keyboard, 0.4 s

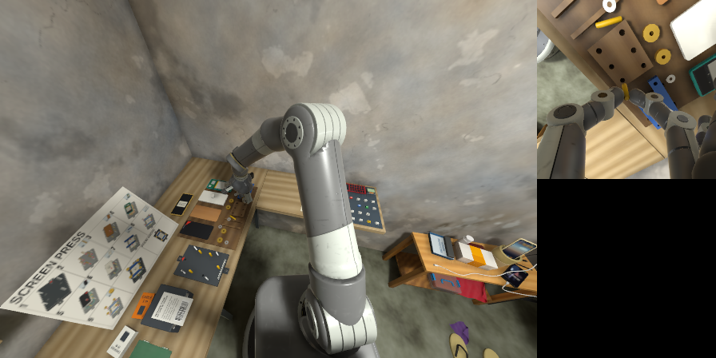R -131 741 545, -7 99 8, -62 -10 78, 4, tips 0 -15 176, 30 112 167, 0 13 178, -30 114 166. Base. Camera 832, 0 74 67, 100 0 0

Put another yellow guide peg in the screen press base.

> a54 r36 s65 e1 x4 ring 0 -1 1
